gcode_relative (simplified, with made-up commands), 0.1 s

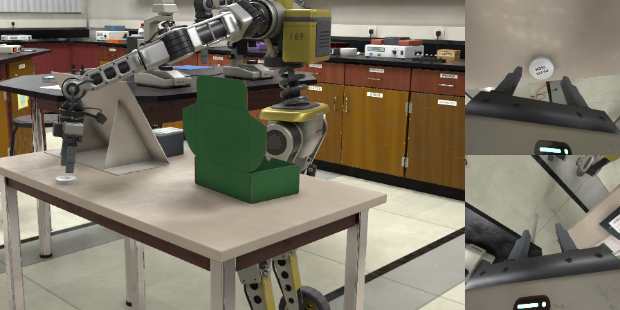R 397 -135 282, 0 0 -100, -57 82 0, 50. L 348 689 51, 9 11 -99, -77 64 0, 79. Base. Camera -822 1968 454, 45 -87 -22, -89 -46 1

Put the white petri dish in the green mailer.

T2 G91 G1 X0.4 Y0.3 Z-3.9
